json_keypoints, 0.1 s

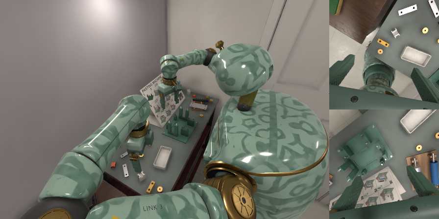R 431 -170 1046, 0 -1 -100, 35 94 -1, 83. L 370 170 1049, 0 0 -100, 32 -95 0, 108. Base. Camera 125 425 1514, 40 -69 -61, -88 -48 -3
{"right": {"points": [431.9, -168.6, 1165.6, 413.6, -217.9, 1046.0, 449.4, -121.3, 1045.1]}, "left": {"points": [370.2, 170.4, 1168.7, 390.7, 110.0, 1048.6, 349.3, 230.7, 1048.7]}, "base": [0.0, 0.0, 0.000]}

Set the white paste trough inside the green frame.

{"right": {"points": [424.2, -142.7, 1140.1, 398.3, -187.3, 1020.1, 449.6, -97.9, 1020.0]}, "left": {"points": [365.2, 180.2, 1147.2, 385.1, 141.3, 1027.2, 344.8, 219.1, 1027.2]}}
